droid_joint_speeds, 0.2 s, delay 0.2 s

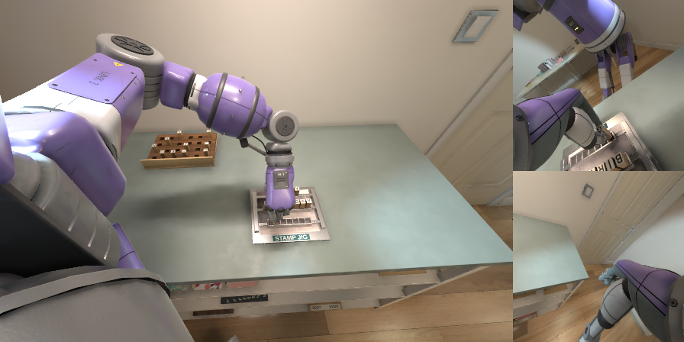R joints 18 121 17 131 86 -52 59, 441 -261 317, 0 0 -100, 100 0 0, 96, tips 15 -12 123, 21 106 124, 4 106 125, -13 107 122. L joints 113 62 -113 105 121 -68 -102, 360 222 69, 0 0 -100, 65 76 0, 2, tips 15 -35 124, 16 -59 125, 7 -45 62, -11 -43 56. Torso joints 425. Base. Head 46 47. Camera 144 57 526, 47 49 -74, 72 -69 0

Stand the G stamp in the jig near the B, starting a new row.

[0.00, 0.00, 0.00, 0.00, 0.00, 0.00, 0.00, 0.00, 0.000, 0.000, 0.000, 0.000, 0.000, 0.000, 0.000, 0.000, 0.000, 0.000, 0.000, 0.000, -0.08, -0.03, 0.00, -0.05, -0.02, 0.05, -0.05, 1.00, 0.000, 0.000, 0.000, 0.000, 0.000, 0.000, 0.000, 0.000, 0.000, 0.000, 0.000, 0.000, 0.000, 0.000, 0.000, 0.00, 0.00, 0.00]
